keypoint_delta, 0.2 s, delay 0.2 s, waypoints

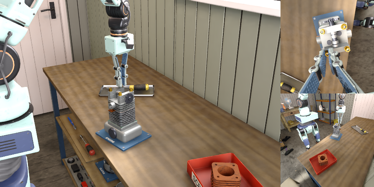R -86 454 1135, -1 100 1, -70 0 -71, 9. Base. Camera 680, -1 41 91, 100 3 0

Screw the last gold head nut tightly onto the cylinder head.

R498502501502500475503500520 B500500500
